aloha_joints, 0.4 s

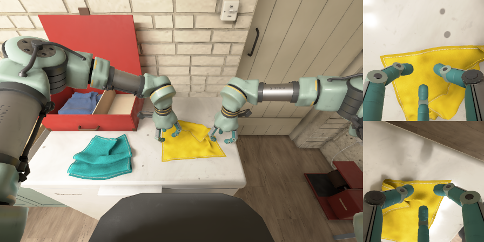R joints 91 35 -107 103 -120 86 55, 492 -166 66, 3 1 -100, -98 19 -2, 39, tips 0 -27 147, 24 14 147, -24 14 147. L joints 100 16 -121 95 -105 70 83, 505 62 67, 4 -1 -100, 90 44 4, 38, tips 0 27 146, 23 -14 147, -23 -14 147. Torso joints 417. Base. Head 0 48. Camera 106 -1 600, 66 0 -75, 0 -100 0
[1.742, 0.278, -2.118, 1.663, -1.825, 1.228, 1.449, 0.27, 0.000, 0.027, 0.146, 0.023, -0.014, 0.147, -0.023, -0.014, 0.147, 1.582, 0.613, -1.873, 1.803, -2.096, 1.501, 0.955, 0.27, 0.000, -0.027, 0.147, 0.024, 0.014, 0.147, -0.024, 0.014, 0.147, 0.417, 0.000, 0.000, 0.000, 0.001, 0.839]

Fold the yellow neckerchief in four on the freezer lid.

[1.734, 0.277, -2.143, 1.802, -1.866, 1.207, 1.482, 0.27, 0.000, 0.027, 0.146, 0.023, -0.014, 0.147, -0.023, -0.014, 0.147, 1.542, 0.633, -1.891, 1.864, -2.132, 1.490, 1.003, 0.27, 0.000, -0.028, 0.147, 0.024, 0.014, 0.147, -0.024, 0.013, 0.147, 0.418, 0.000, 0.000, 0.000, 0.001, 0.838]
